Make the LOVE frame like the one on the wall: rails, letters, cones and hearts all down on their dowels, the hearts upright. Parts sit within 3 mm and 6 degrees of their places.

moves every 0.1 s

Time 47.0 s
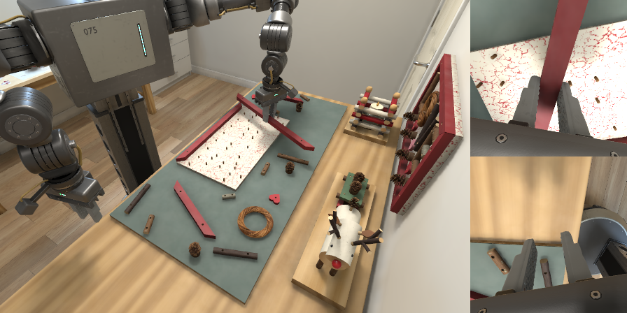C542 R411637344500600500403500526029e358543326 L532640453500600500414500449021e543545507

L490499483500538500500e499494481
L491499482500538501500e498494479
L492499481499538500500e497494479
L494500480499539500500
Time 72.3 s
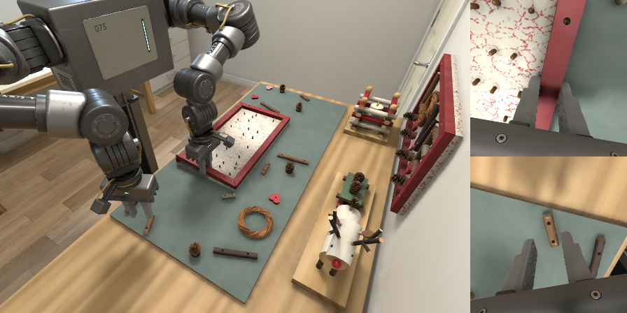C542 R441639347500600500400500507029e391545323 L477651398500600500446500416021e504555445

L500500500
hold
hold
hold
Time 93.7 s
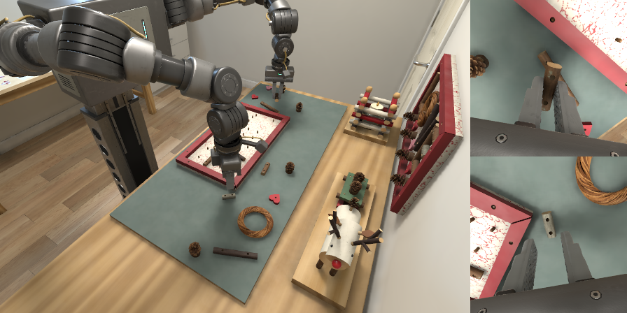C542 R496639374500600501516500401029e442540361 L545639495501600500401501511014e532547547

L439501457500527501500
L447501462500523501500
L455503469500519501500
L472510480499512501500
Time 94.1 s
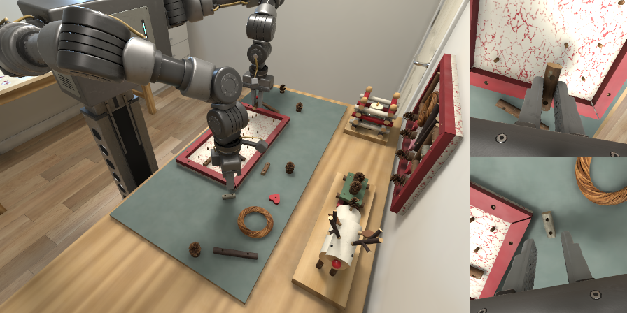C542 R496639374500600501516500401029e442540361 L523639479501600500410501544014e536546530

L485520490500507501500e504510481
L495522497e503510490
L498518499
L499509500
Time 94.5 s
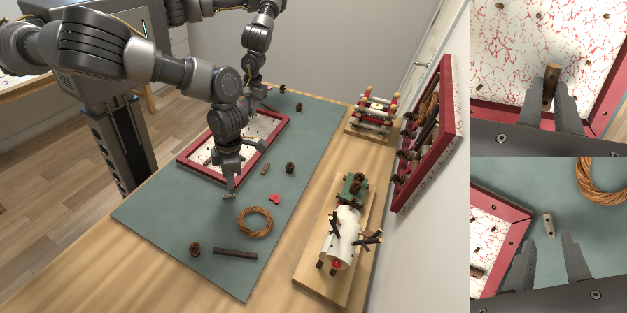C542 R496639374500600500516500401029e442540361 L517646475500600500415500552014e537550524

L499503500
L500500500
hold
hold
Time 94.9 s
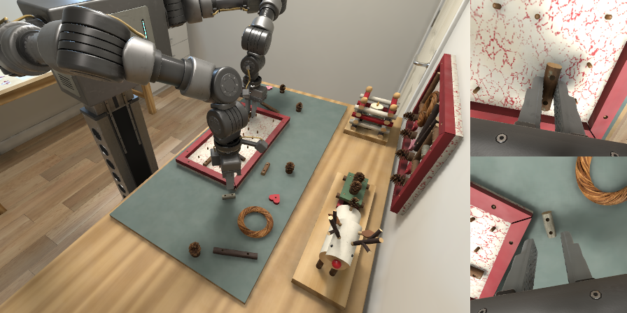C542 R496639374500600500516500401029e442540361 L517648475500600500415500552014e537551524

L500501500
L501502500499500500500
L501504500
L501505501
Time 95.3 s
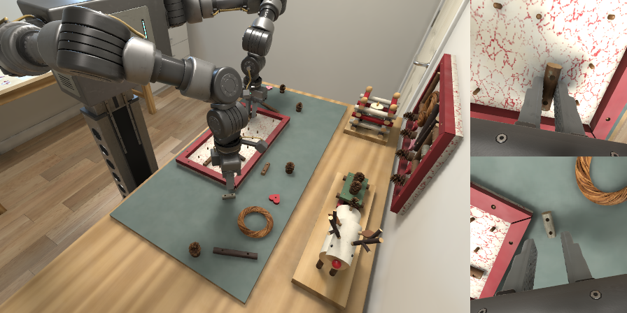C542 R496639374500600501516500401029e442540361 L517649475500600499414501552014e537552525

L500506501500501501500
L500505500
L500505500500500500500
L500505500
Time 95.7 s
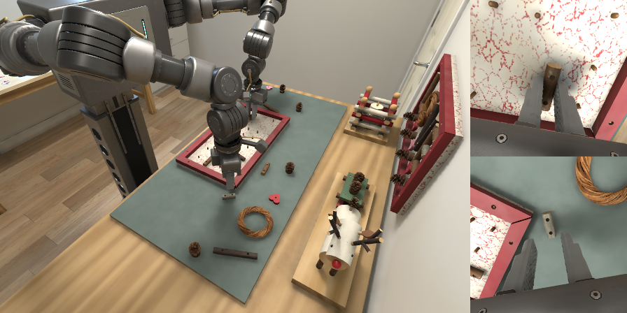C542 R496639374500600501516500401029e442540361 L517651475500600499415500552014e537554525

L500505500
L500505500
L500504500
hold
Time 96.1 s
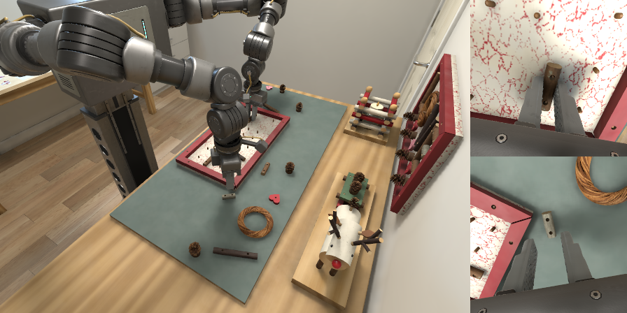C542 R496639374500600501516500401029e442540361 L517653475500600499415500552014e537555525

hold
R499507500 L500501500500500500510
R499516500 L500501500500500500506
R498526499
R499530499 L500499499
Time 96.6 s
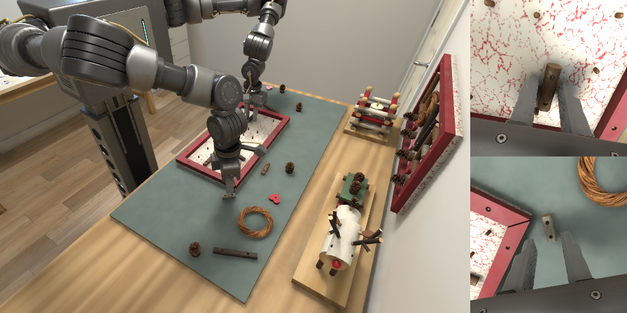C542 R496645374500600500516500401029e443544361 L517653475500600499415500552023e537555525

R499529500499500500500 L500494500
R500523501e503522500 L500487499
R500515500e501518498 L501475498500498500500
R500509500500500500471 L503465495500494500509
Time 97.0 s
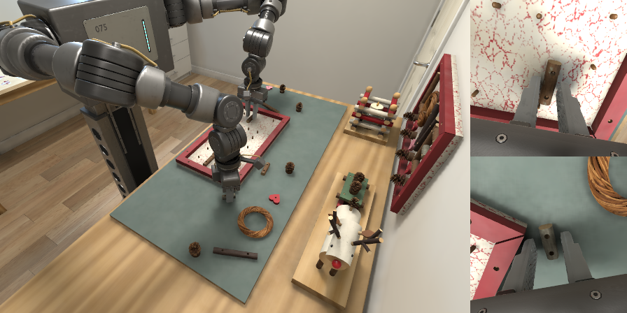C542 R495654374500600500516500401029e444553361 L518650475500600499415500552020e537552525

L509465486500485500500
L515473477500476500500
L522486468501466500500
R500500499 L526495462501460500500
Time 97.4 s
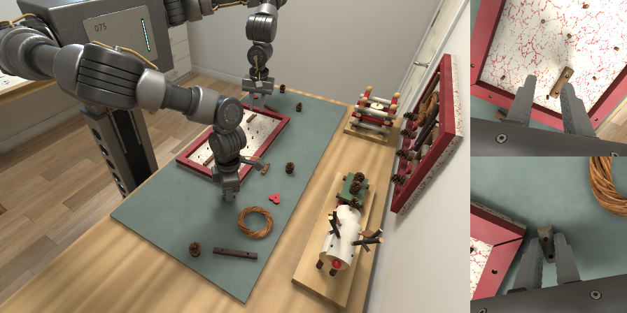C542 R495656374500600500516500401015e444554361 L523637466500600499403500523029e536545521

L524500464500462500500
R500499499 L520500470499469500500e499500477
R499494501 L512500482500480500500
R499487502 L506499491500489499500
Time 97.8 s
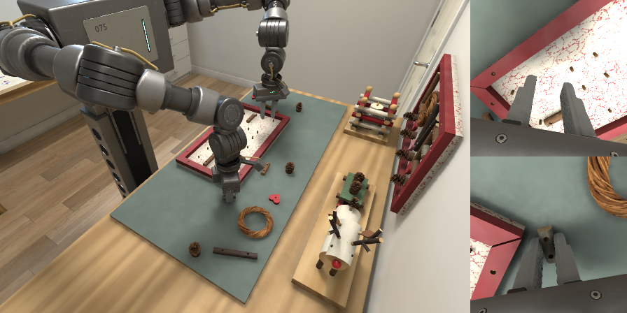C542 R495655374500600500516500401015e444553361 L532637454500600500402499479029e536545510

R499475503500498500500 L502499497
R498466508500494500500
R497465521500484500500
R494472535500473500500
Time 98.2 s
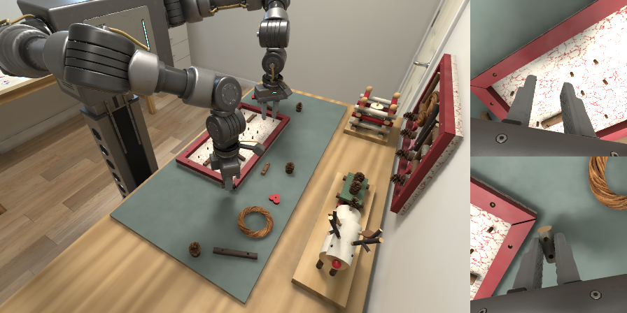C542 R495645376500600499522499402015e442544361 L532637453500600500403500475029e536545509

R491484549500463501500
R489494556500458501500
R490500553501460501500
R492502544501466500500
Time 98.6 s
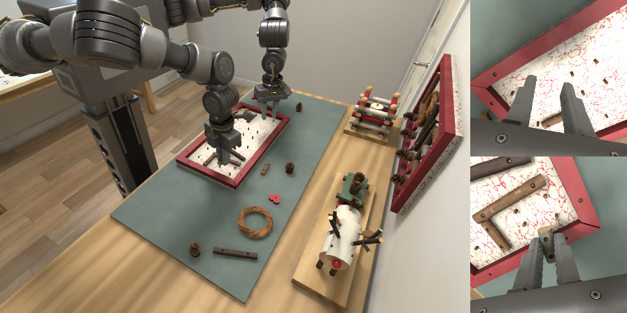C542 R491639398500600499572500431015e446537370 L532637453500600500403500475029e536545510

R494511528501478500500
R497519514500489500500
R499521505500496500500
R500517501
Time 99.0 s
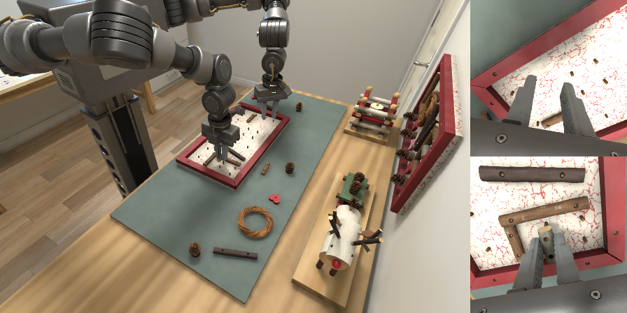C542 R489645406500600500585500448015e449541375 L532637453500600500403500475029e536545510

R500510500
hold
hold
hold
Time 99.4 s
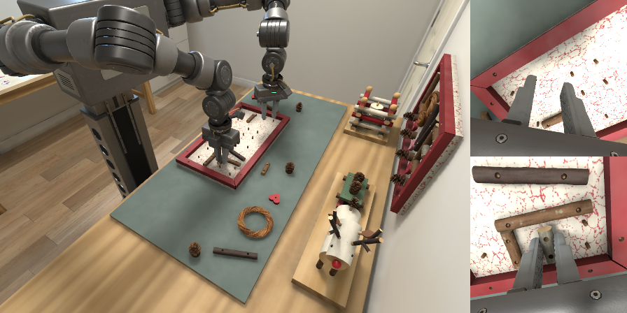C542 R489648406500600500585500448015e450543375 L532637453500600500403500475029e536545510

hold
R500501500
R499502500
R498504500
R499505500501500500500
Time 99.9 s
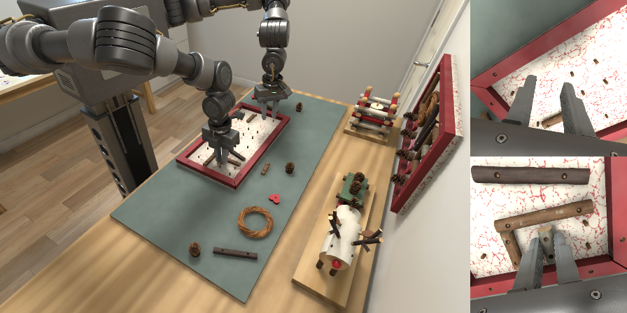C542 R489649406500600500585500448015e450543375 L532637453500600500403500475029e536545510

R499505500
R500505500e501501502
R499505500
R500505500
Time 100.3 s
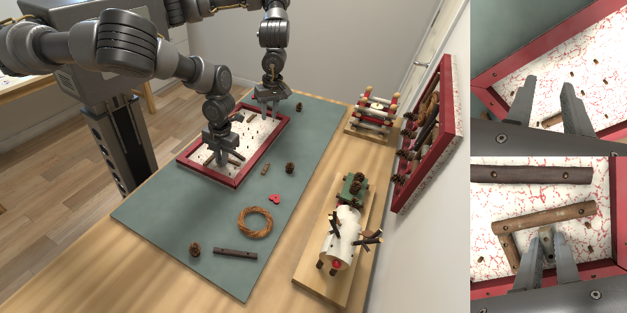C542 R489651406500600500585500448015e450544375 L532637453500600500403500475029e536545510

R500505500
R500505500
R500504500
hold
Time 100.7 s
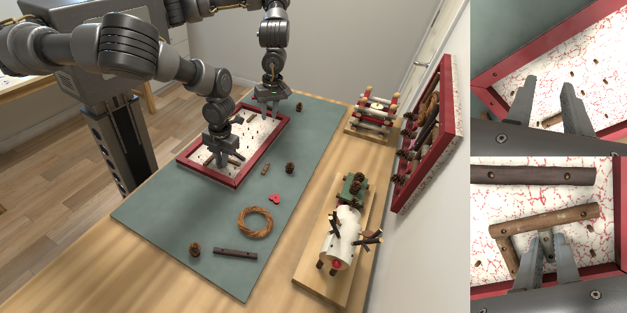C542 R489653406500600501585500448015e451546375 L532637453500600500403500475029e536545510

hold
R500500500500500500510
R500500500500500500506
hold
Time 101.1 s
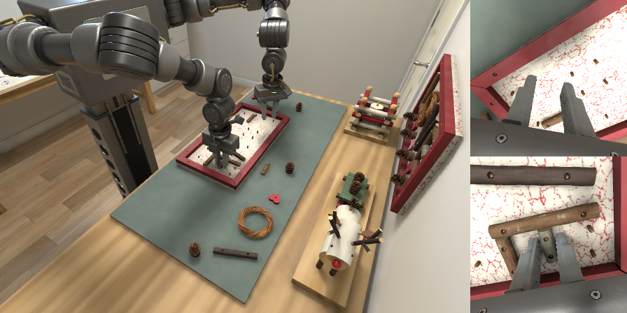C542 R489653406500600500585500448024e451546375 L532637453500600500403500475029e536545510

hold
R499497500
R499492500
R499481498
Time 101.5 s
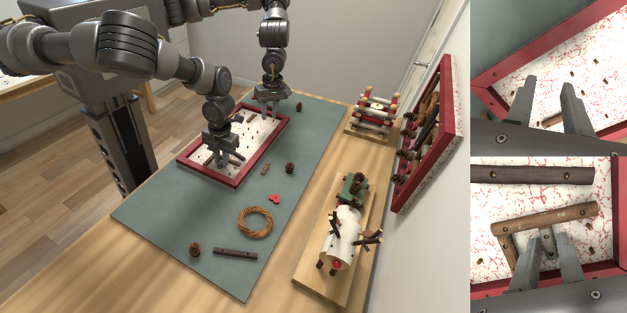C542 R489652406500600500585500448021e450545375 L532637453500600500403500475029e536545510

R498470495
R495468486500502500540
R490476474500503500540
R485487459500504500540
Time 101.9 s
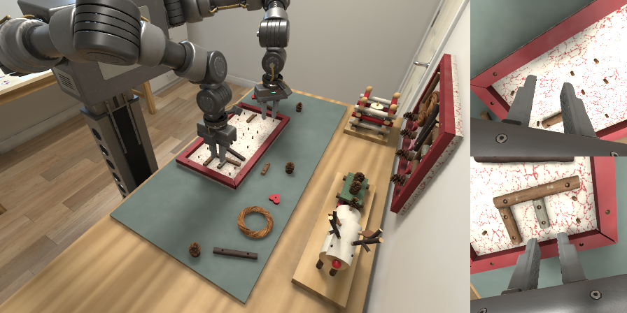C542 R486640399500600500584500446029e446536370 L532637454500600500403500475029e536545510

R480495447500505500540
R477499440500506500540
R476500438500507500540
R477500439500507500540e465505459
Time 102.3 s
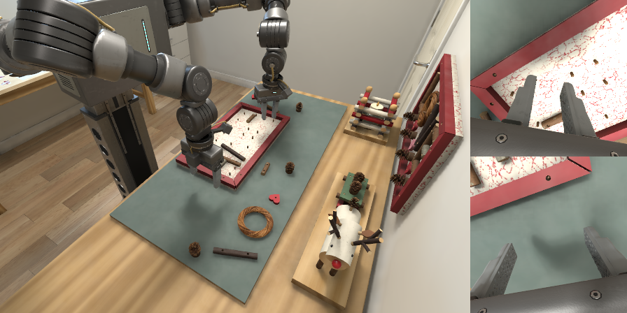C542 R477639375501600500579500438087e433534353 L532637453500600500403500475029e536545510

R477500439500507501531e463510460
R477500438500506501500e461513462
R476500438500506500500e462510468
R477500438500506500500e463512471
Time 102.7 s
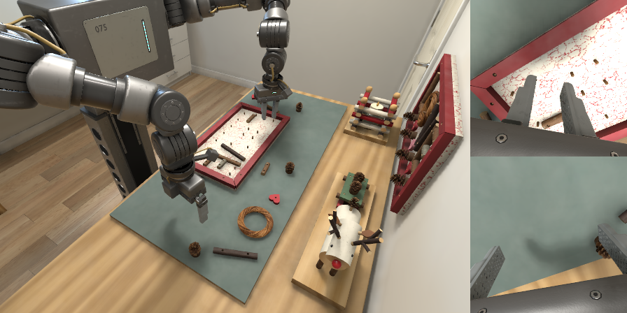C542 R468639350500600501573500432110e418538338 L532637453500600500403500475029e536545510

R476500438499507500500e464510475
R477500439499507500500e468509480
R477500439499507500500e471512483
R479499444500506500500
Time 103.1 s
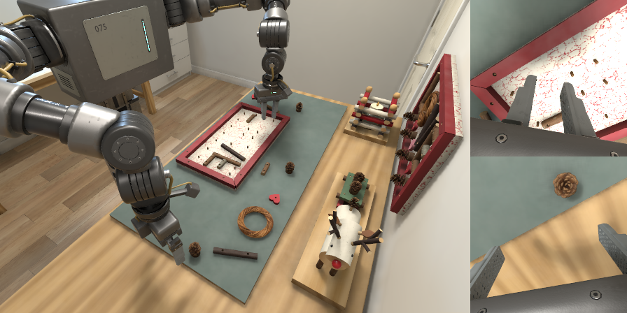C542 R459639325500600500566500425110e404543329 L532637453500600500403500475029e536545510

R482500452500505500500
R487500465499503500500
R493500480499502500500
R497500491
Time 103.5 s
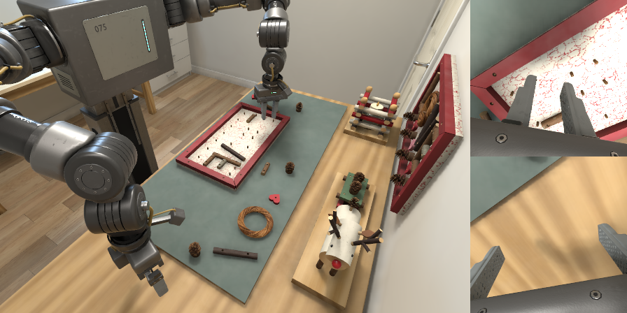C542 R454639313500600500563500422110e399544326 L532637453500600500403500475029e536545510

R499500498
hold
hold
hold
B500500504
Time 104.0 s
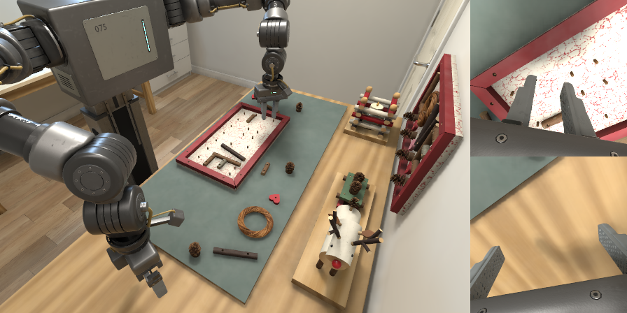C542 R454639312500600500563500422110e399544326 L532637453500600500403500475029e536545510

B500500515
B500500532
R502499501 L501501502 B500500548
L501501503 B500500560
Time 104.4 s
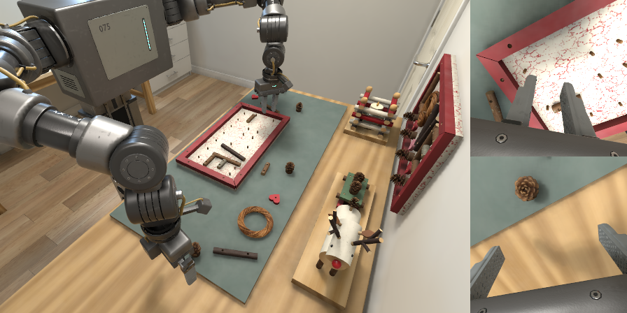C542 R471639319501600500571500429110e411544328 L534637468501600500406501465029e533545521

R502499503 L501501503 B500500567
L500500502500499500500 B500500572
B500500572
R500499500 B500500565
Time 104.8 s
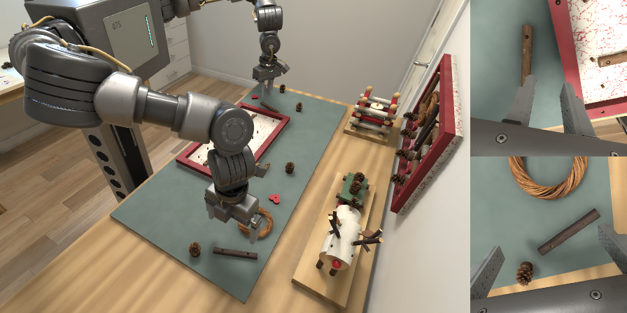C542 R498639337500600500582500443110e442544335 L533637495500600500415500448029e520545550

B500500555
R499500499 B500500544
L499499498 B500500528
B500500512
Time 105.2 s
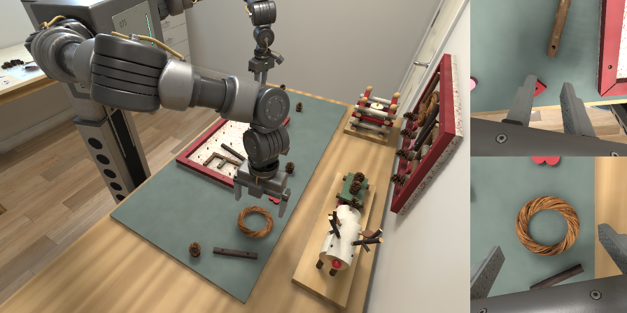C542 R516639354500600500589500455110e460544344 L529637515500600500423500437029e509545567

R498500497 L500499497500501500500
hold
hold
hold
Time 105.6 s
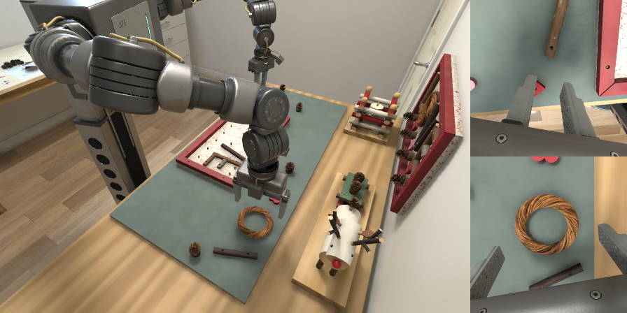C542 R516639353500600500589500455110e460544343 L529637514500600500422500437029e509545567

hold
R498507499
R496516498500501500500
R495526497
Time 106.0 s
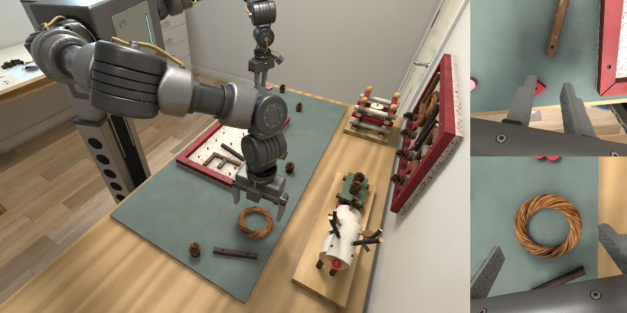C542 R515642353500600500589500455110e460546343 L529637514500600500422500437029e509545567

R497530499e502525498
R498529500e502525499 L500500500
R499523500e501519499
R500515500500500500500
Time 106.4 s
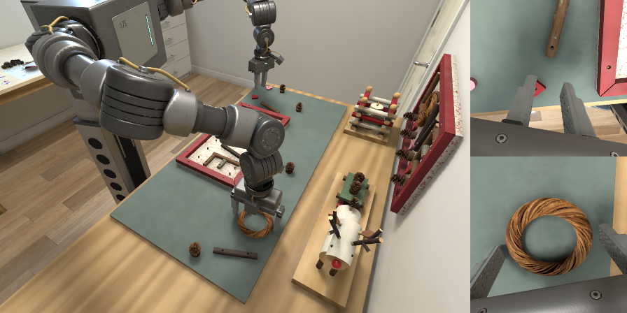C542 R514654352500600500589500454110e461555342 L529637514500600500422500437029e509545567

R500508500500500500460
R500503501500500500460
R500501500500500500460
R500500500500500500460
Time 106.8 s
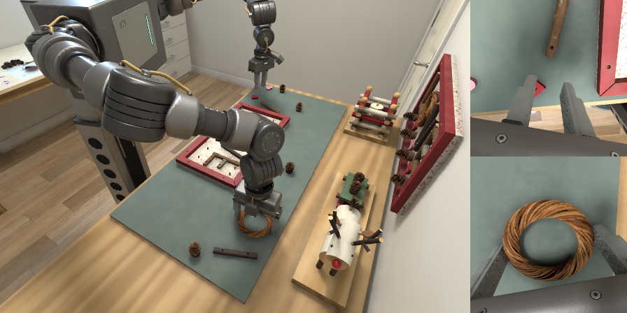C542 R514656352500600500589500454099e461557343 L529637514500600500422500437029e509545567

R500499500500500500490
R500495500500500500490
R500488501500500500490
R500475504
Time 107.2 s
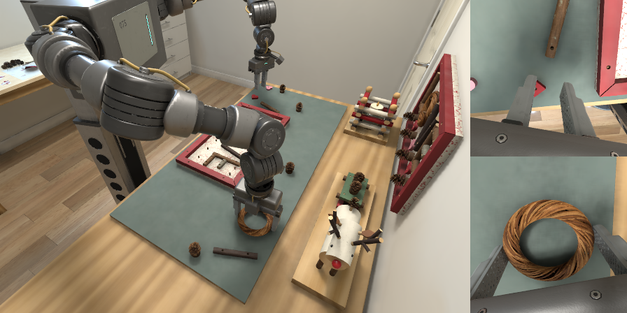C542 R514653352500600500589500454099e461555343 L529637514500600500422500437029e509545567

R500464510
R500464524
R500473540
R501484557
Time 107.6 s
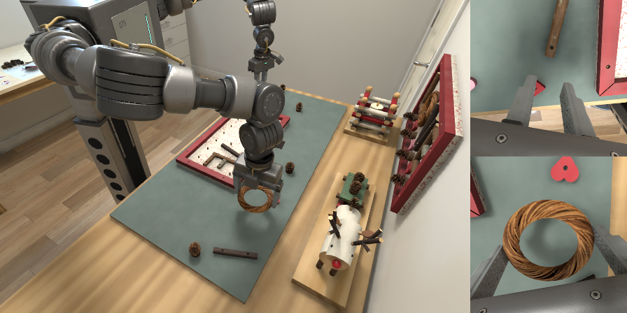C542 R514640364500600500589500454099e461547344 L529637514500600500422500437029e509545567

R501494567
R501499573
R501500576
R501500574e528501541
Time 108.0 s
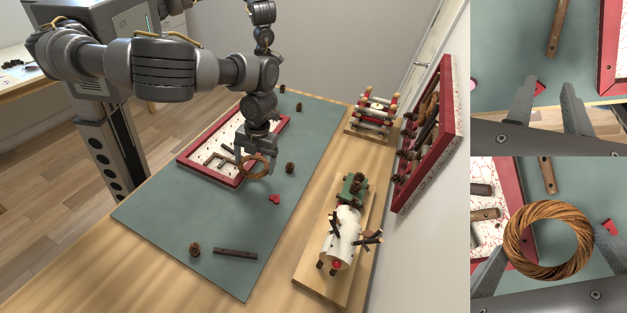C542 R515639394500600500589500454099e470547355 L529637514500600500422500437029e509545567

R501500573e527500545
R501500574e526497551
R501500575e524493558
R501500574e521496560
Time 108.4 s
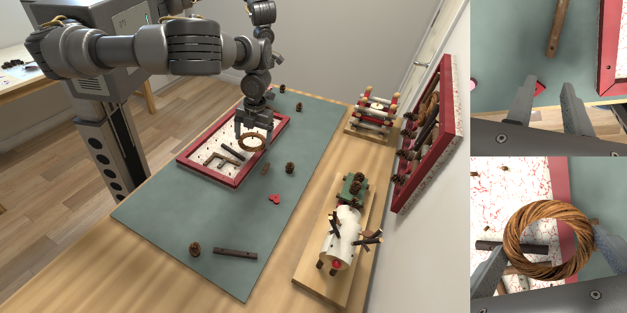C542 R515639423500600500589500454099e481546376 L529637514500600500422500437029e509545567

R501499572e517500559
R501500563
R501502550
R500510533
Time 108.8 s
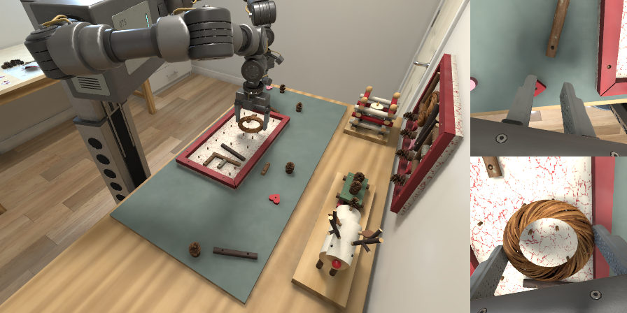C542 R516640448500600500589500454099e486547398 L529637514500600500422500437029e509545567

R500517517
R500520505
R500516501
R500510500
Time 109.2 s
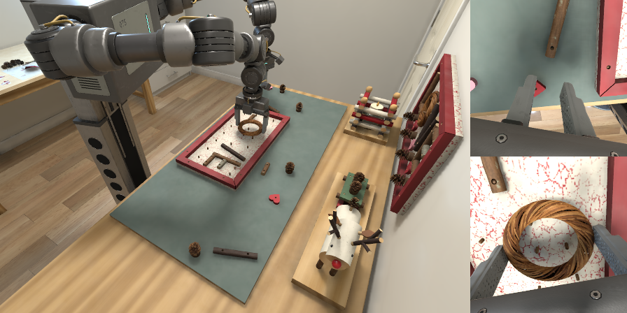C542 R516647450500600500589500454099e487552402 L529637514500600500422500437029e509545567

hold
hold
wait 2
R500500499
R500502499
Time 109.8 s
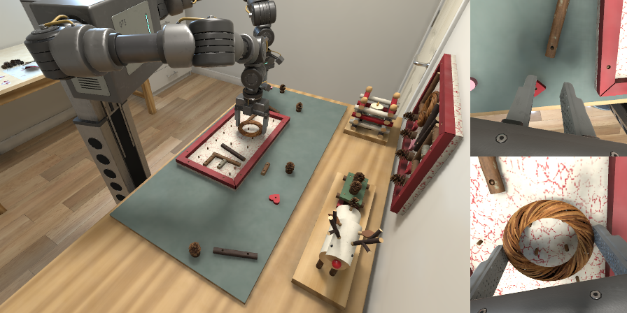C542 R516648450500600500589500454099e487553402 L529637514500600500422500437029e509545567

R500504499
R500505499
R499506500
R499506500
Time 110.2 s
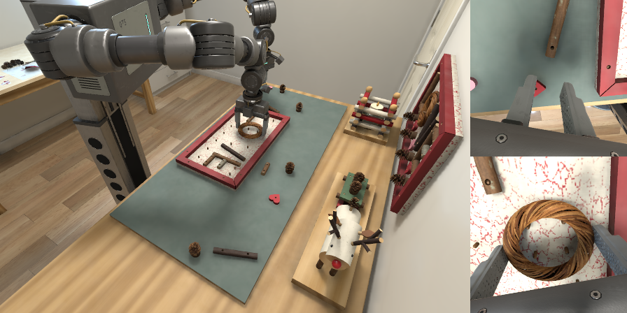C542 R516650450500600500589500454099e488554402 L529637514500600500422500437029e509545567

R500505500
R500505500
R500505500
R500505500
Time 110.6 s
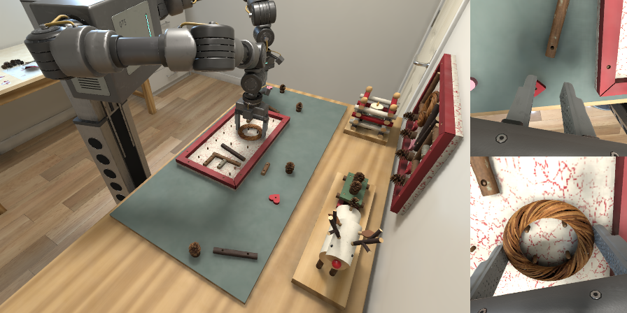C542 R516652450500600500589500454099e488556403 L529637514500600500422500437029e509545567

R500504500
hold
hold
R500500500500500500510 L502500498
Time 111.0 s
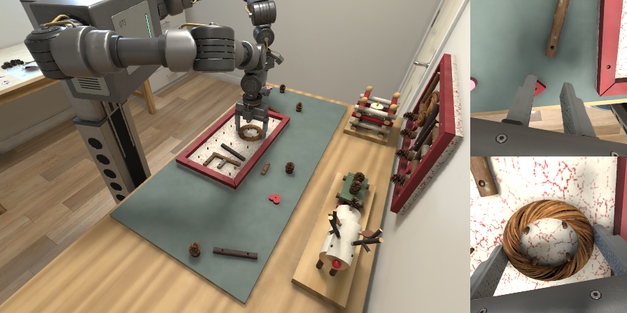C542 R516653450500600500589500454099e488556403 L529637514500600500422500437029e509545567

R500500500500500500507 L505500494
L511500486
R500499499 L518500478
R500494499 L522499474
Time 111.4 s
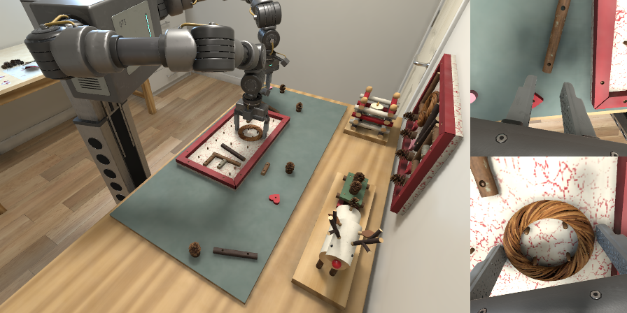C542 R516652450500600500589500454106e488556403 L534637508500600500422500437029e511545561

R500487499 L521500474
R500475497 L515501481
R501468492500500500460 L508503490
R504471479500500500460 L503505497
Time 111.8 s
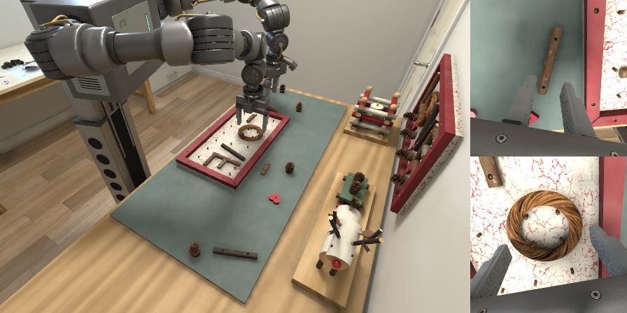C542 R516642448500600500589500454085e487550400 L540638501500600500422500437029e513546552

R508481465500499500460 L501507499
R512491449500499500460 L500505500
R514498440500499500463 L500502499
R515500436500498500500
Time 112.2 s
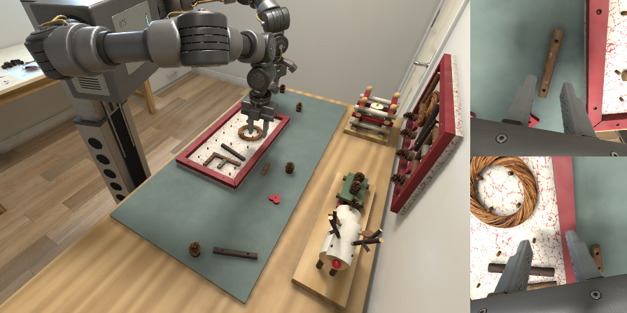C542 R521639427501600500590500456033e484546387 L540640501500600500422500437029e514548551

R514500437
R512500445500498500500
R510500454
R506500471
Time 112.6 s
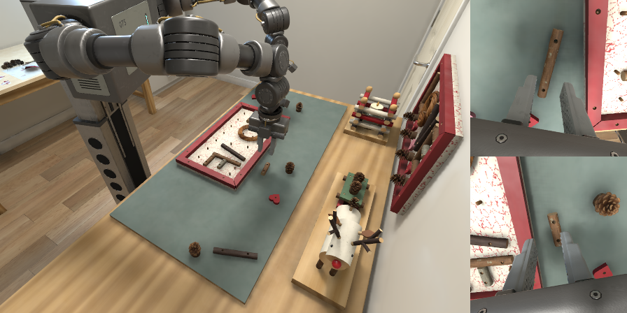C542 R526639406500600500591500458029e480545374 L540640501500600500422500437029e514548551

R503500485
hold
hold
R500499500
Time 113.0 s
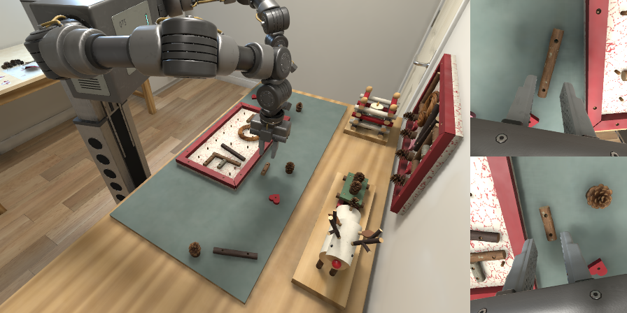C542 R526639404500600500591500458029e479545372 L540640501500600500422500437029e514548551

hold
hold
R500508500
R500516500500500501500
R499526500
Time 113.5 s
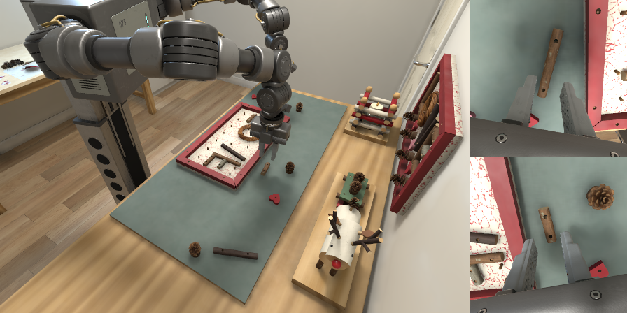C542 R526642404500600500591500458029e480547372 L540639501500600500422500437029e514548551

R499530500
R499530499
R500524500
R500515500
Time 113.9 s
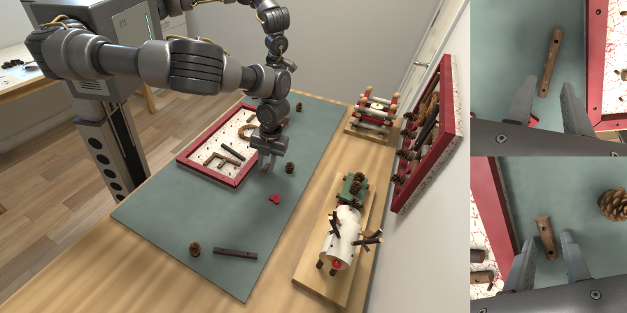C542 R526652403499600500591501458029e481555374 L540640501500600500422500437029e514548551

R499508501
R500503500
hold
hold
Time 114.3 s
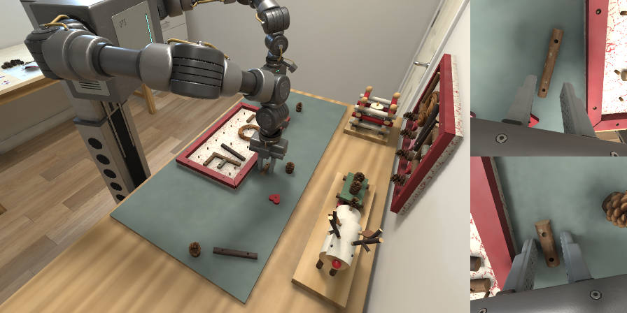C542 R526656404500600500591500458029e481557374 L540640501500600500422500437029e514548551

R500500500500500500471
hold
hold
hold
